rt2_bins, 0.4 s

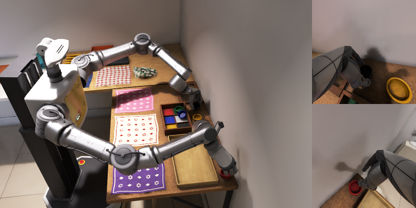R 878 -274 871, 29 18 -94, 53 -85 0, 17, tips 15 27 134, 17 73 135, 7 47 81, -11 43 71. L 762 232 813, 21 -17 -96, -64 -77 0, 29, tips 13 -17 134, 16 -77 135, 7 -47 69, -11 -46 61. Base. Camera 641 -988 1805, -8 78 -63, 100 8 -4

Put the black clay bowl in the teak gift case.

0 128 128 128 128 128 128 213 128 128 128 128 128 128 128 128 128 128 128 128 125 121 165 128 128 129 220 128 128 128 128 128 128 128 127 127 128 128 128 128 128 128
